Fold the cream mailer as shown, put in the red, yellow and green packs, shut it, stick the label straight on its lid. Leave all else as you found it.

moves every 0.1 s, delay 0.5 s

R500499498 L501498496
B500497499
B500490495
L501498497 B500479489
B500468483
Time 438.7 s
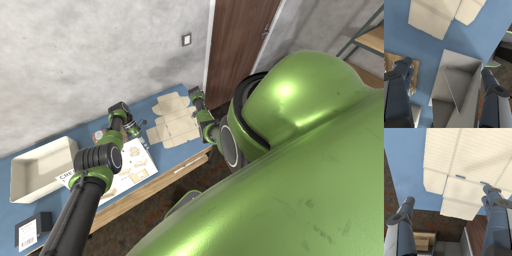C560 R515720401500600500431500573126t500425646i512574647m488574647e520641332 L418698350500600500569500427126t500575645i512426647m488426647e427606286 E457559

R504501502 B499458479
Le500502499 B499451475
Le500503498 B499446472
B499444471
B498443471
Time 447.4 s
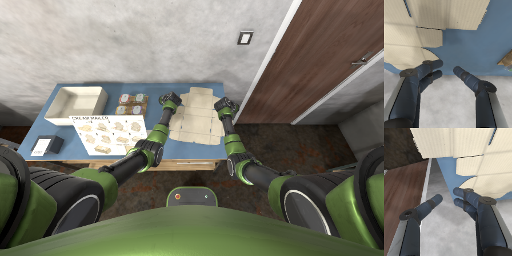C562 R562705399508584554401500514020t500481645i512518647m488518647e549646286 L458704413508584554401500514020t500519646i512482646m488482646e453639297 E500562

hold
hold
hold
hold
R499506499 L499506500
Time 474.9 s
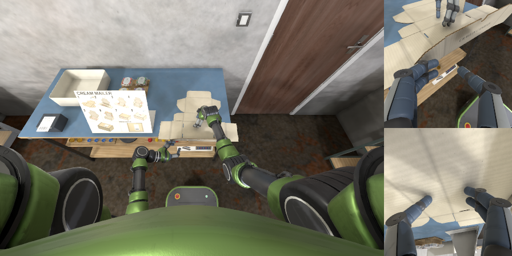C562 R506718384463593502482495402062t500461644i512538646m488542647e544648285 L471713333552556565575507434036t500527646i512474647m488474647e447653229 E500562

L526497525500524500500
L534496515500521501500
L540495506500515501500
L541495500500510501500
L536497497500506500500
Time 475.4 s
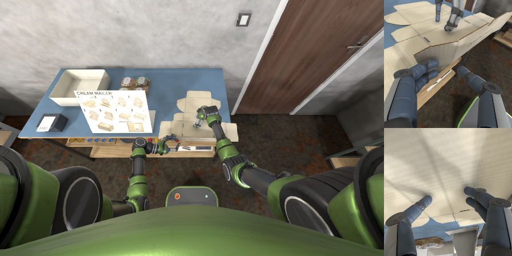C562 R506718384463593502482495402063t500460644i512538646m488542647e544648285 L471715343563553557568500426035t500527646i512475646m488474647e444655246 E500562

L528498496
L517499497
hold
hold
hold
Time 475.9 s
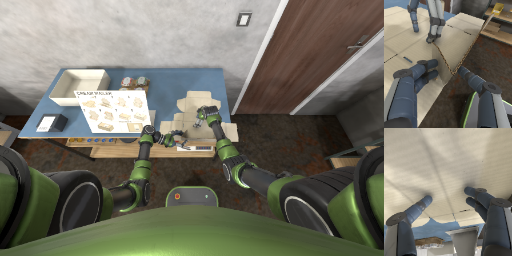C562 R506719384463593502482495402062t500461644i512538646m488542647e544648284 L486713348576553538545501411036t500527646i512473646m488474647e441654262 E500562

hold
Lm500502500
hold
L500500499
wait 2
Lm500502499
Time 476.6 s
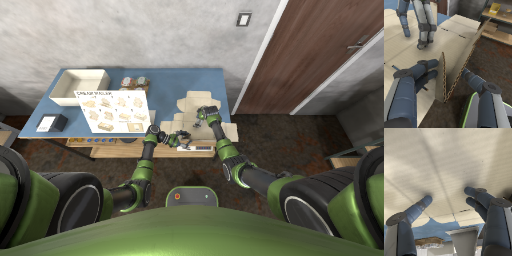C562 R506718384463593502482495402062t500461644i512538646m488542647e544648284 L491713348576553537543500410036t500527646i512474647m488473647e442654262 E500562

hold
hold
Lt500496500i500503500m500501500
Lt500488500i500512500
Lt500497500m500500501
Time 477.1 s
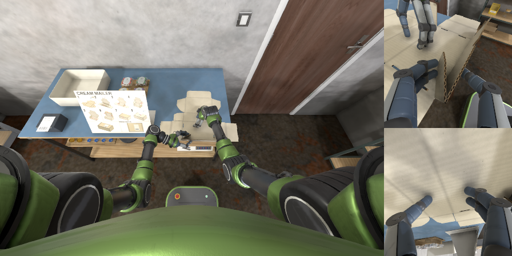C562 R506718384463593502482495402062t500461644i512538646m488542647e544648284 L491713347576553537543500410036t500527646i512474647m488473647e442654262 E500562

Lt500494497i500504498m500508498
Lt500487493i500507496m500513496
L500500500t500478490i500511494m500518494
Lt500482492
Lt500486495i500511497m500514496
Li500510497m500514496
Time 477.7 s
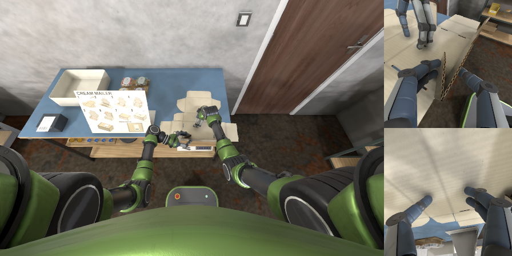C562 R506718384463593502482495402062t500461644i512538646m488542647e544648284 L491713347577553537543500410029t500522646i512479647m488474647e442654262 E500562

Lt500489497i500510497
Lt500488496i500511496m500515495
Lt500487495i500512495m500516494
hold
Lt500489496i500511495m500515494
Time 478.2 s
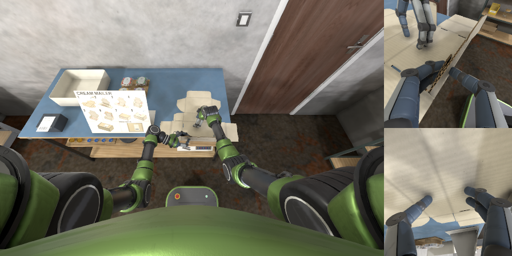C562 R506718384463593502482495402062t500461644i512538646m488542647e544648284 L491713347576553537543500410006t500510640i512489643m488485644e442654262 E500562

Lt500491497i500510496m500514495
Lt500492497m500513495
Lt500492497i500509496
Lt500493498m500512496
Lt500494498m500511496
R500509495 Lt500495499i500508497
R500504496 Lt500496499m500510496
R500497496499500500500 Li500507497m500509497
R500489497
R501483496 L502501499t500497500m500508497
R502482491500500501500t500498501 L503501496500499500500
R504488481500499501500i500501500 L504501492500498500500t500497500i500506497m500507498
R505495469500498501500t500499500 L505500490500497500500t500496499i500507497
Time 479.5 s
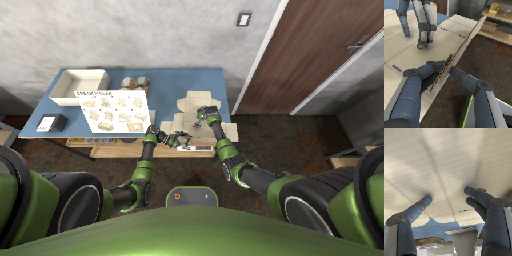C562 R506718384463593502482494402063t500460644i512538646m488542647e544648284 L491713347577553537543500410006t500511643i512490644m488485646e442654261 E500562

R507500461499498500500 L505500489500497500500i500505498
R508502456499497500500 L505501489500497500500t500497500i500503499m500507498
R508502459 L504501491500497500500t500498500i500502499m500506498
R506502467499498500500 Li500501500
R504501478 Lt500499499i500500501m500504498
